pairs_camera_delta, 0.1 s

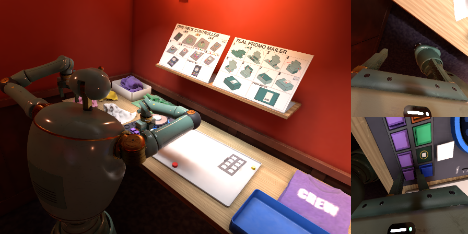R -180 119 1317, -11 86 49, 68 -30 67, 33. L -639 -116 1343, -12 86 49, 90 30 -31, 110. Base. Camera 826, 11 -86 -49

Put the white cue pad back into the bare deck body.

R: position x=+2 y=-13 z=-8 rotation rx=+0.2 ry=-0.1 rz=-0.3 | base forward=+0 left=+0 turn_left=+0.0
